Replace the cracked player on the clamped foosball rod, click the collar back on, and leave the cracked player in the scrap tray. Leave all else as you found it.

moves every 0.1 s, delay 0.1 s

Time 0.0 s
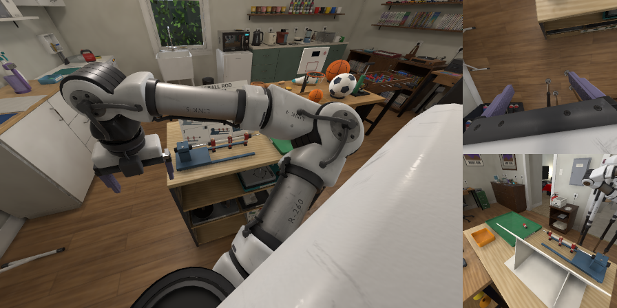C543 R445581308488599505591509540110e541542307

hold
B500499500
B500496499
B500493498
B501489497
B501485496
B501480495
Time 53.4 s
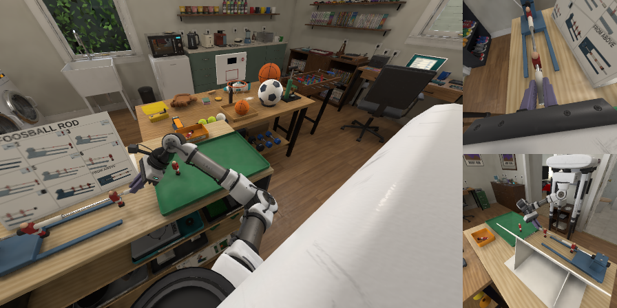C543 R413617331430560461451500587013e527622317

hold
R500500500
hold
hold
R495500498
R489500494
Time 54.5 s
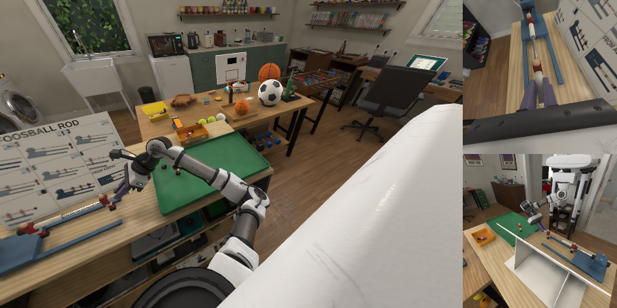C543 R401617324430560461451500587013e521621320

R485500492500500500528
R492500496
hold
hold
R500500500
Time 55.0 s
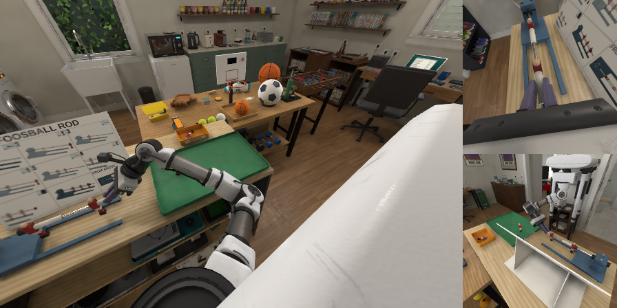C543 R396618321431561461451500587020e517620322

hold
hold
hold
hold
hold
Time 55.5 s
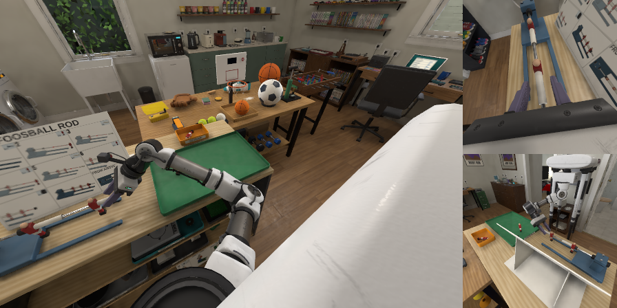C543 R396618321430560461451500587041e517620322

hold
hold
hold
hold
hold
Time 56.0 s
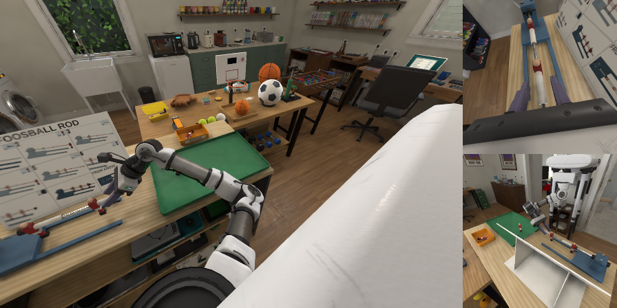C543 R396618321430560461451500587041e517620322

hold
hold
hold
hold
hold
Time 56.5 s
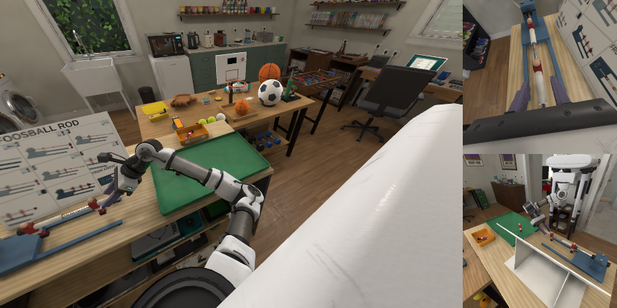C543 R396618321430560461451500587041e517620322

hold
hold
hold
hold
hold
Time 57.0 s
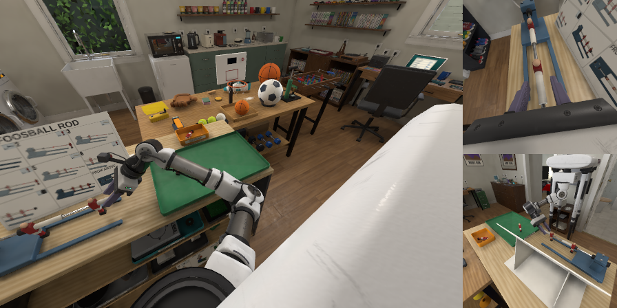C543 R396618321430560461451500587041e517620322

hold
R504495502
R509489505
R517479510
R524474514500501500500e512490501
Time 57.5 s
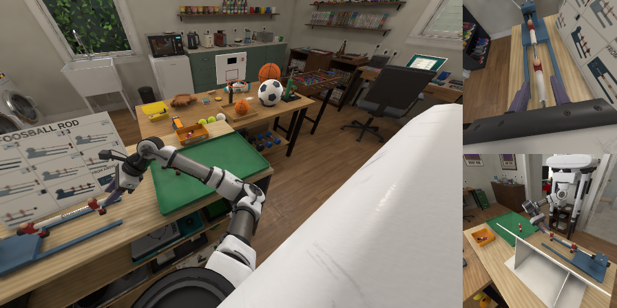C543 R399613323430560461451500587041e519618323

R534477522500506500500e523494495
R541486528500512500500e532500487
R545495533500517500500
R546500535500519500500
R547503536500520500500
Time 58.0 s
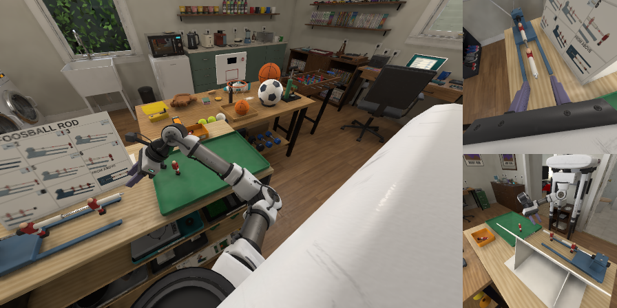C543 R417607335425560474468500595041e530617318

R547503536500520501500
R547504536500520501500
R546504535500519500500
R544505534500519500500
R539507532500518500500
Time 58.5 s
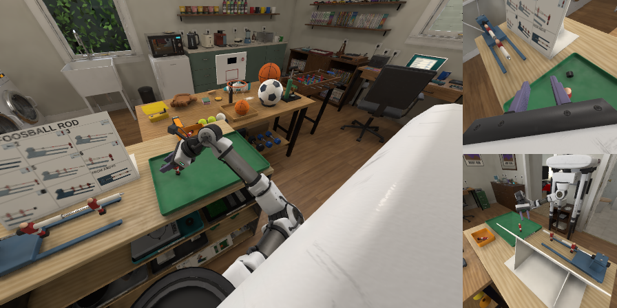C543 R442609355420559504504500600041e548622302

R526514527500514500500
R510521521500510500500
R498522513
R494517506500503500500
R495509502
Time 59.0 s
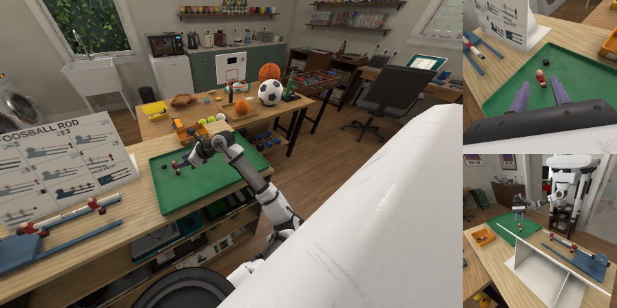C543 R448616364421559516520500598041e550626297

hold
hold
hold
hold
hold
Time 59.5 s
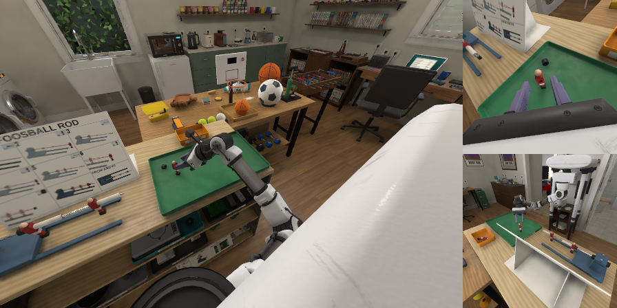C543 R447618364421559516521500598041e549628297

hold
hold
hold
hold
hold
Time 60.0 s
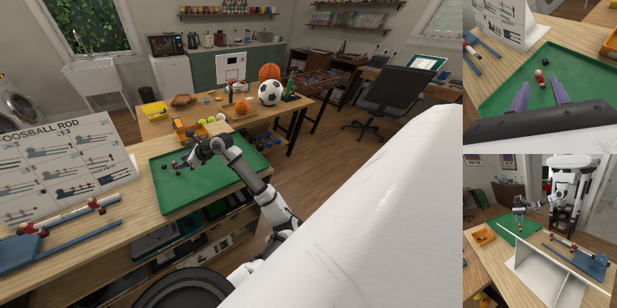C543 R447618364421559516521500598041e549628297

R497503500
R494506501500499500500
R489511502
R486514503500499500487
R487513503
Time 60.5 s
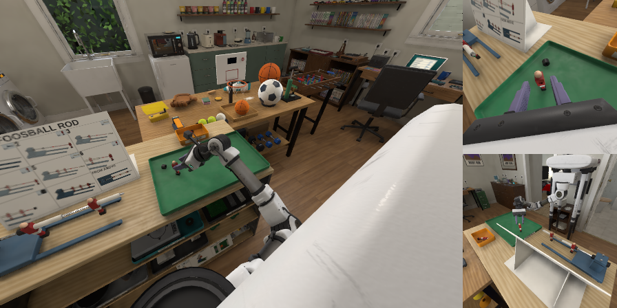C543 R444622365421559515519500598041e547629298

R491509502
R496505501
R498502500
hold
R500499500500500500472
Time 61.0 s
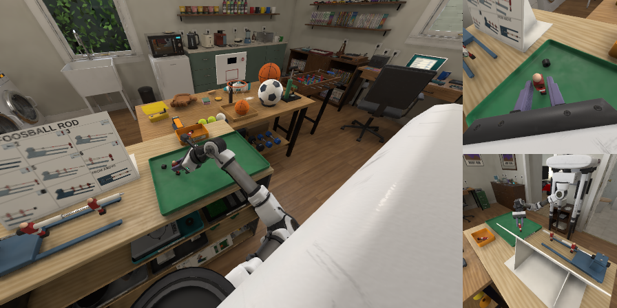C543 R441624365421559515519500598028e545630298

hold
hold
hold
hold
hold
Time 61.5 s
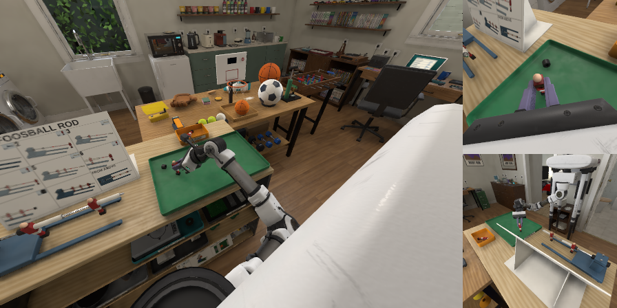C543 R441624365421559515519500598017e545630299

hold
hold
hold
hold
hold
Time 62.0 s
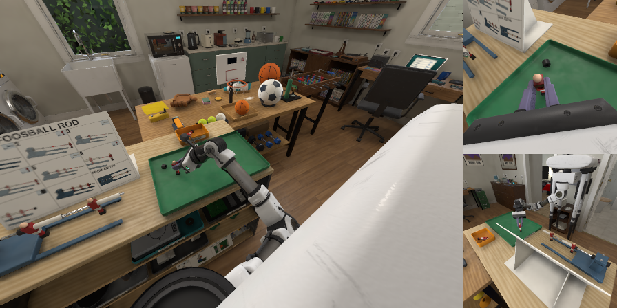C543 R441624365421559515519500598017e545630299

R500494500
R500487499
R498477497500498500500
R494471492500495500500
R487475483500488500500
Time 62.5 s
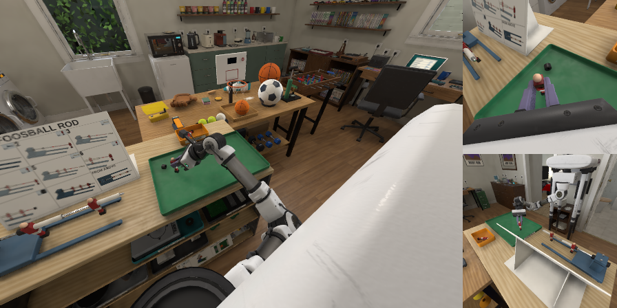C543 R441618365421559514518500598017e546627300

R480484472500482500500
R473496462500475500500
R469503456500471500500e478502516
R468508454500470500500
R468509455499472500500
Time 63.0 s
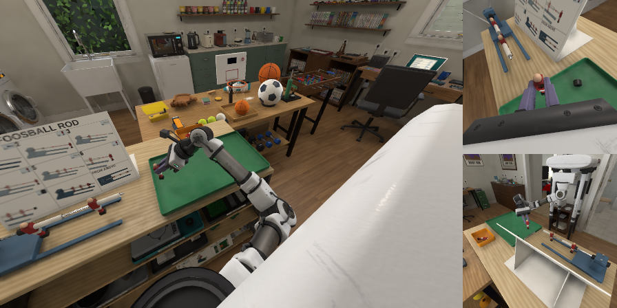C543 R429613348421559484480500598017e540623309

R469509461499477500500
R471509468500483500500
R477508479500490501500
R485506487
R493503495
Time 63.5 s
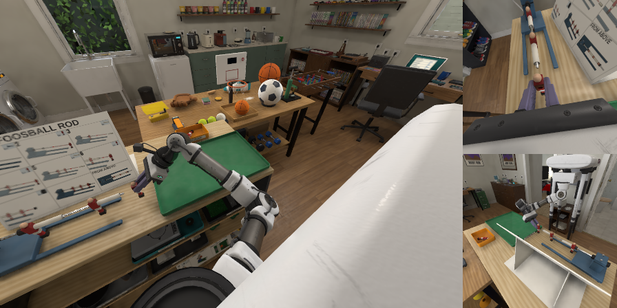C543 R415618332430559460451500587017e528624316

R497501498
hold
hold
hold
hold
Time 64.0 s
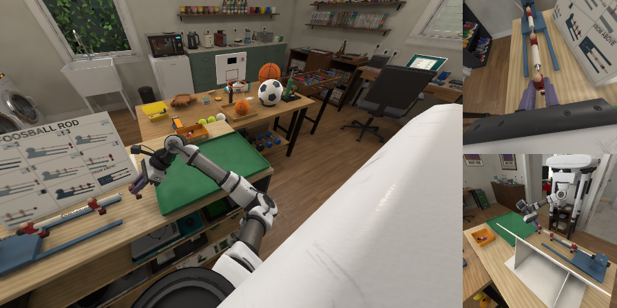C543 R414618331429559461451500587017e528624316

hold
hold
hold
hold
hold
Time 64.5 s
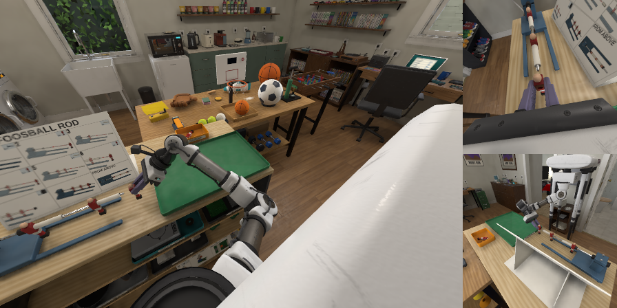C543 R414618331429559461451500587017e528624316

hold
hold
R496500498
R492501496
R489501494
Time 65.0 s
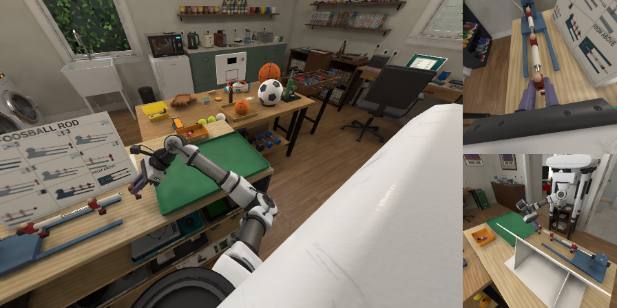C543 R413618331429559461451500587017e527624316

R488501494
R489500495
R492500496
R496500497
R498500499
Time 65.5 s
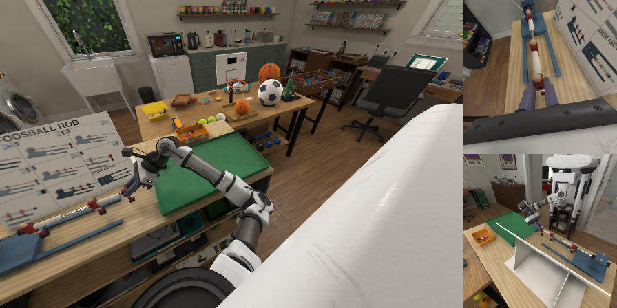C543 R408619328429559461451500587017e524624317

hold
hold
hold
hold
hold
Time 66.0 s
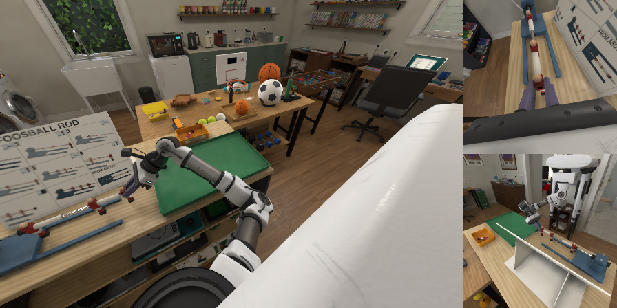C543 R408619328429559461451500587017e524624317

hold
hold
hold
hold
hold
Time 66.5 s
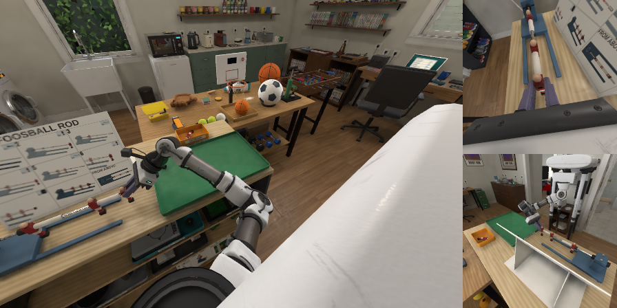C543 R408619328429559461451500587017e524624317

hold
hold
hold
hold
hold
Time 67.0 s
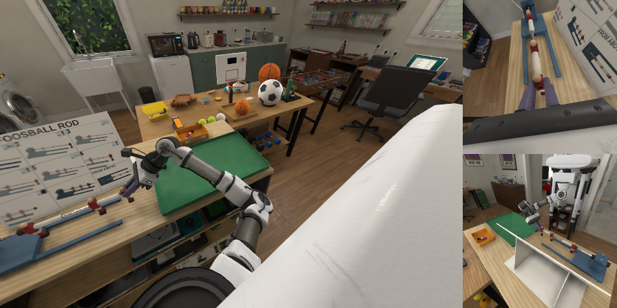C543 R408619328429559461451500587017e524624317

hold
R495500497
R489500494
R485500492
R485500492500500500525
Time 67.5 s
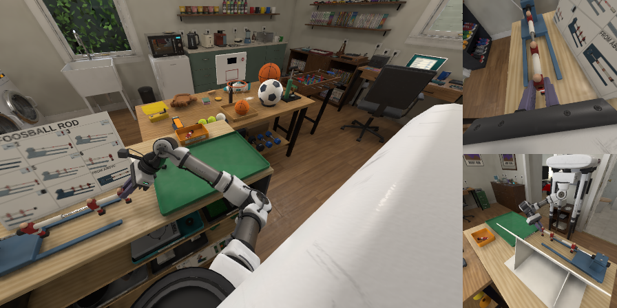C543 R404619326429559461451500587017e522624318

R491500495
hold
hold
hold
hold
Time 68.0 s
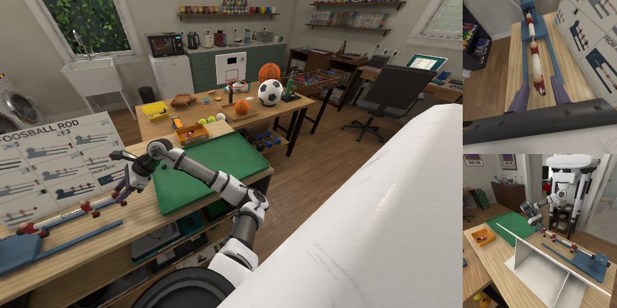C543 R402619325429559461451500587042e521624319

hold
hold
hold
hold
hold
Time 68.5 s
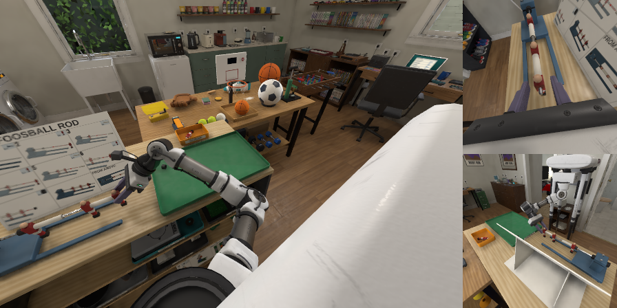C543 R402619325429559461451500587042e521624319

hold
hold
hold
hold
hold
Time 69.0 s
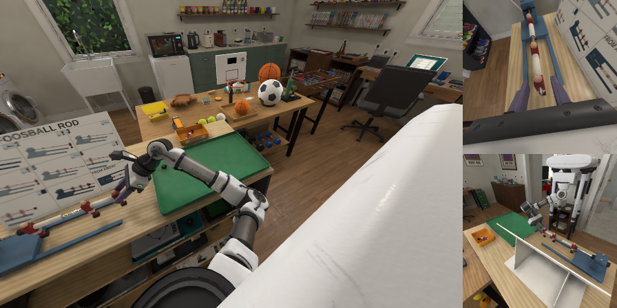C543 R402619325429559461451500587042e521624319

R503496502
R507491504
R514483508
R519478512500501499500
R524480521500504500500
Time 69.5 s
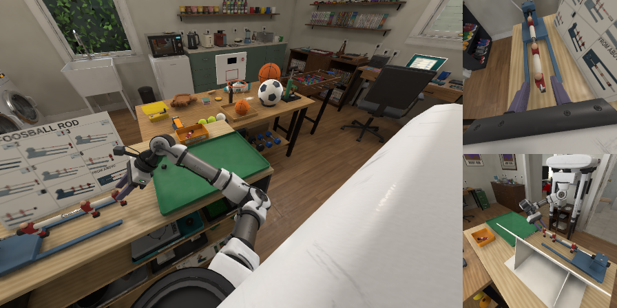C543 R407613328429559461452500588042e523620320

R526487529500508500500
R526499538500513501500
R525507544500517500500
R525513546500519500500
R525514546500519500500
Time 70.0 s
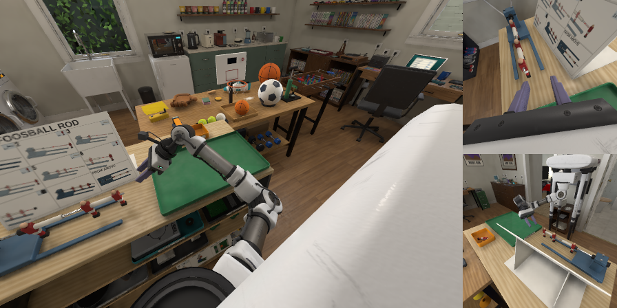C543 R420612346422559478473500596042e533620315

R525514547500519501500
R525514547500518501500
R522515545500518501500
R517518541500516500500
R507522532500513500500
